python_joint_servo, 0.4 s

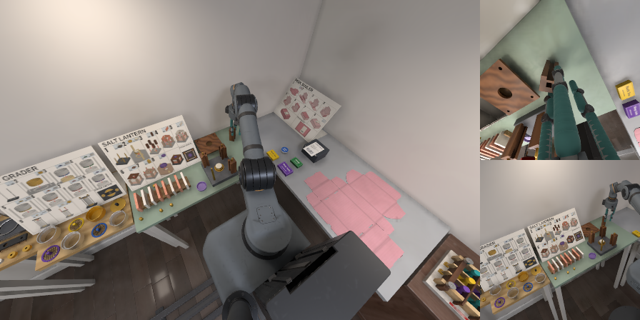R joints 21 3 72 43 -16 73 -54, 690 -256 83, 7 4 -100, 13 -99 -3, 42. Torso joints 875. Base. Camera 2 131 840, 50 -31 -81, -52 -85 0
arm.servo_j([0.373, 0.054, 1.265, 0.748, -0.283, 1.280, -0.942])
arm.gripper.move(0.042)
torso.move(0.875)
base.move(0.000, 0.000, 0.000)

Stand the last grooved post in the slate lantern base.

arm.servo_j([0.377, 0.050, 1.202, 0.779, -0.294, 1.319, -0.971])
arm.gripper.move(0.034)
